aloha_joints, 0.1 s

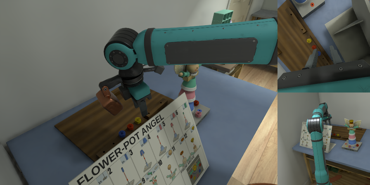R joints -30 8 92 -10 89 -45, 635 288 195, -5 -22 -97, -97 25 0, 38. Base. Camera 309 607 586, 59 -56 -58, -68 -73 1
[-0.523, 0.136, 1.602, -0.166, 1.561, -0.781, 0.35, 0.000, 0.000, 0.000]

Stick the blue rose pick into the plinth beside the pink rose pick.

[-0.546, 0.235, 1.588, -0.230, 1.544, -0.767, 0.35, 0.000, 0.000, 0.000]
